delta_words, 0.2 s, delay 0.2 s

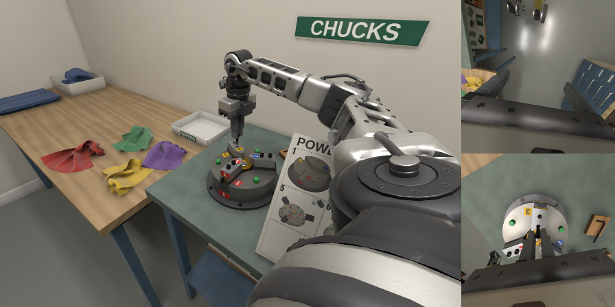R 21 337 584, 0 100 0, 72 0 70, 12. L -366 51 -45, 0 100 0, -61 0 -80, 110. Base. Head -53 36. Camera 1359, 0 58 81, 100 0 0

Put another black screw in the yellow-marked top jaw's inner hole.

R down 1 tipaway 0 close 11 L right 0 B500500500 E500500
